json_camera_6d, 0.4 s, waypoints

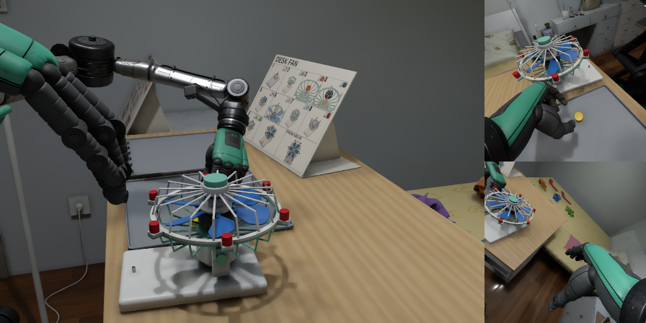R -150 20 299, 1 94 34, 92 -14 37, 96, tips 15 -12 123, 21 106 124, 4 106 125, -13 107 122, -28 104 102. L -74 64 895, -39 89 23, -24 -34 91, 22, tips 15 -21 124, 15 -72 125, 6 -43 74, -10 -40 66, -21 -39 60. Base. Camera 442, -1 -94 -34
{"right": {"position": [-0.150, 0.020, 0.299], "rotation": [-0.401, -0.312, 0.861, 0.916, -0.143, 0.375], "gripper": 0.096, "thumb": [0.015, -0.012, 0.123], "index": [0.021, 0.106, 0.124], "middle": [0.004, 0.106, 0.125], "ring": [-0.013, 0.107, 0.122], "little": [-0.028, 0.104, 0.102]}, "left": {"position": [-0.074, 0.064, 0.895], "rotation": [-0.888, -0.304, -0.344, -0.237, -0.339, 0.911], "gripper": 0.022, "thumb": [0.015, -0.021, 0.124], "index": [0.015, -0.072, 0.125], "middle": [0.006, -0.043, 0.074], "ring": [-0.010, -0.040, 0.066], "little": [-0.021, -0.039, 0.060]}, "base": [0.000, 0.000, 0.000]}

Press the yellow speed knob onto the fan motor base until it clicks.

{"right": {"position": [-0.150, 0.020, 0.299], "rotation": [-0.401, -0.312, 0.862, 0.916, -0.143, 0.375], "gripper": 0.096, "thumb": [0.015, -0.012, 0.123], "index": [0.021, 0.106, 0.124], "middle": [0.004, 0.106, 0.125], "ring": [-0.013, 0.107, 0.122], "little": [-0.028, 0.104, 0.102]}, "left": {"position": [-0.096, 0.114, 0.907], "rotation": [-0.886, -0.303, -0.352, -0.245, -0.338, 0.909], "gripper": 0.022, "thumb": [0.015, -0.021, 0.124], "index": [0.015, -0.073, 0.125], "middle": [0.006, -0.043, 0.074], "ring": [-0.010, -0.040, 0.066], "little": [-0.020, -0.039, 0.059]}, "base": [0.000, 0.000, 0.000]}
